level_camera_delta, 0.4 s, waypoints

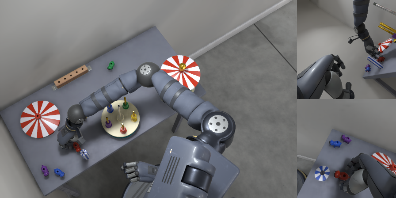R -261 1382 302, 27 96 -12, -91 21 -36, 22, tips 15 21 124, 15 72 125, 6 44 74, -10 40 66, -22 40 59. L -36 1286 171, -79 60 -15, 62 75 -24, 25, tips 16 -19 107, 17 -75 107, 6 -43 74, -10 -40 66, -21 -39 59. Base. Camera 2216, 4 94 35, 100 -4 0

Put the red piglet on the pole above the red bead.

R500507500500501500501t500501500i500500500m500500500r500500500l500500500 L500500500500500500499t500499500i500500500m500500499r500500500l500500500 B500500500
